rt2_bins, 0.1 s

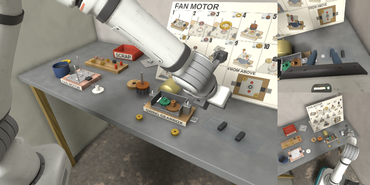R 131 -620 105, 40 -53 -75, -79 -61 1, 47. Base. Camera -285 -359 461, 82 -6 -56, -12 -99 -8

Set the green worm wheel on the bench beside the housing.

0 141 143 129 128 128 133 204 128 128 128
